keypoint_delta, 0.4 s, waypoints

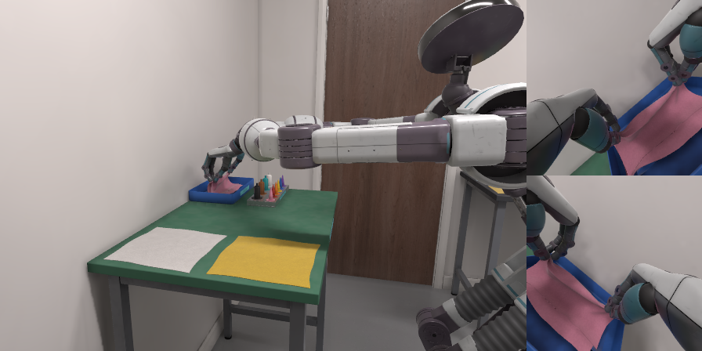R -153 318 1611, -27 96 6, -96 -27 7, 0, tips 20 57 153, 35 59 154, 4 62 155. L -203 318 1416, -27 96 6, 87 27 -40, 0, tips 23 -54 152, 30 -73 154, 6 -67 153. Base. Camera 413, 0 21 98, 100 0 0

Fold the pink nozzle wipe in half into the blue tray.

R489517502496500503488496504t504522491i494486494m502492495 L488518503493498502493497502t501480491i499512496m500504498 B500500500
